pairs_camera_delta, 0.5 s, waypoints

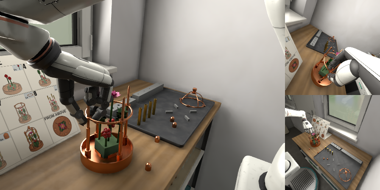R -142 55 528, -2 88 47, 73 -31 61, 8, tips 21 51 176, 33 81 179, 9 80 178, -14 61 79, -31 59 72. Base. Camera 412, 11 -93 -36

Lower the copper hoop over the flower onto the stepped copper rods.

position x=-1 y=-7 z=-5 rotation rx=+0.1 ry=+0.0 rz=-0.1 grip=+4 thumb thumb_x=+0 thumb_y=-3 thumb_z=+0 index index_x=+0 index_y=+2 index_z=+0 middle middle_x=+0 middle_y=+2 middle_z=+0 ring ring_x=+0 ring_y=+0 ring_z=+0 little little_x=+1 little_y=+0 little_z=+0 | base forward=+0 left=+0 turn_left=+0.0
